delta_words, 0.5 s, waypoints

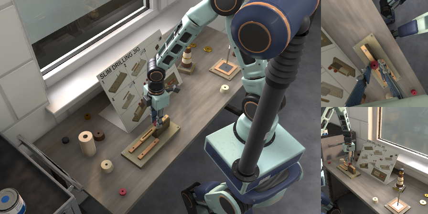R -14 1026 870, 0 100 0, 53 0 -85, 26. Base. Camera 1135, 0 73 68, 100 0 0

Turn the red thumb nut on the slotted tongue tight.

R right 2 up 1 away 2 cw 61 close 10
